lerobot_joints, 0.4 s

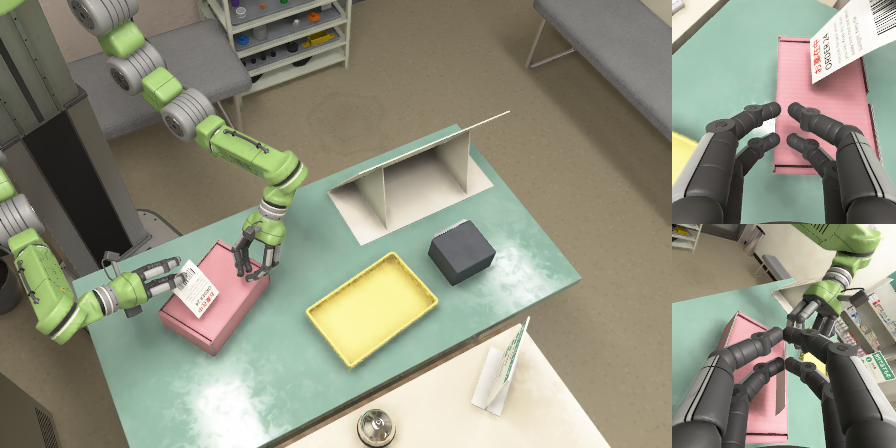R joints 13 -5 51 60 116 -123 9, 542 -63 1047, 14 94 -32, 71 13 69, 0, tips 18 -7 146, 18 6 146, -18 7 146, -18 -6 146. L joints 2 17 45 42 80 -118 55, 632 59 980, 11 -63 -76, -98 -18 0, 6, tips 19 11 147, 18 -11 147, -18 -12 147, -18 11 147. Torso joints 753. Base. Camera 1200 -339 2266, -33 41 -85, 75 66 3
{"right_j1.pos": 13.3, "right_j2.pos": -4.7, "right_j3.pos": 50.6, "right_j4.pos": 59.8, "right_j5.pos": 116.2, "right_j6.pos": -123.5, "right_j7.pos": 9.3, "right_grip.pos": 0, "right_thumb_x.pos": 18.4, "right_thumb_y.pos": -7.2, "right_thumb_z.pos": 145.5, "right_index_x.pos": 18.4, "right_index_y.pos": 6.1, "right_index_z.pos": 145.7, "right_middle_x.pos": -18.4, "right_middle_y.pos": 6.9, "right_middle_z.pos": 146.1, "right_ring_x.pos": -18.4, "right_ring_y.pos": -6.0, "right_ring_z.pos": 146.1, "left_j1.pos": 2.4, "left_j2.pos": 17.5, "left_j3.pos": 45.2, "left_j4.pos": 41.6, "left_j5.pos": 79.7, "left_j6.pos": -118.0, "left_j7.pos": 54.8, "left_grip.pos": 5, "left_thumb_x.pos": 18.5, "left_thumb_y.pos": 10.9, "left_thumb_z.pos": 146.6, "left_index_x.pos": 18.4, "left_index_y.pos": -10.9, "left_index_z.pos": 146.8, "left_middle_x.pos": -18.4, "left_middle_y.pos": -11.5, "left_middle_z.pos": 147.0, "left_ring_x.pos": -18.4, "left_ring_y.pos": 11.0, "left_ring_z.pos": 146.6, "t1.pos": 753.2, "forward.pos": 0.0, "left.pos": 0.0, "turn_left.pos": 0.0}

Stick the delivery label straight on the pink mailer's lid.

{"right_j1.pos": 6.4, "right_j2.pos": -0.6, "right_j3.pos": 46.9, "right_j4.pos": 58.5, "right_j5.pos": 108.7, "right_j6.pos": -112.4, "right_j7.pos": 3.7, "right_grip.pos": 0, "right_thumb_x.pos": 18.3, "right_thumb_y.pos": -5.3, "right_thumb_z.pos": 144.7, "right_index_x.pos": 18.4, "right_index_y.pos": 3.8, "right_index_z.pos": 144.6, "right_middle_x.pos": -18.4, "right_middle_y.pos": 2.9, "right_middle_z.pos": 144.3, "right_ring_x.pos": -18.4, "right_ring_y.pos": -2.2, "right_ring_z.pos": 144.3, "left_j1.pos": 2.3, "left_j2.pos": 17.4, "left_j3.pos": 45.2, "left_j4.pos": 41.6, "left_j5.pos": 79.7, "left_j6.pos": -118.0, "left_j7.pos": 54.8, "left_grip.pos": 5, "left_thumb_x.pos": 18.5, "left_thumb_y.pos": 10.7, "left_thumb_z.pos": 146.6, "left_index_x.pos": 18.4, "left_index_y.pos": -11.2, "left_index_z.pos": 146.9, "left_middle_x.pos": -18.4, "left_middle_y.pos": -11.1, "left_middle_z.pos": 146.9, "left_ring_x.pos": -18.4, "left_ring_y.pos": 10.8, "left_ring_z.pos": 147.2, "t1.pos": 753.2, "forward.pos": 0.0, "left.pos": 0.0, "turn_left.pos": 0.0}
